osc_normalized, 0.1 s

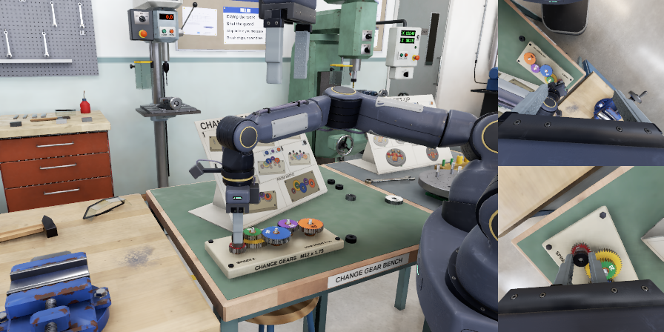R 542 84 65, 0 0 -100, 43 -90 0, 25. L 402 194 417, 0 0 -100, 0 100 0, 110. Base. Camera 206 764 449, 40 -87 -29, -91 -42 1

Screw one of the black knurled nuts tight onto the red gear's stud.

[0.000, 0.000, 0.000, 0.000, 0.002, -0.015, 1.00, 0.000, 0.000, 0.000, 0.000, 0.000, 0.000, -1.00, 0.000, 0.000, 0.000]
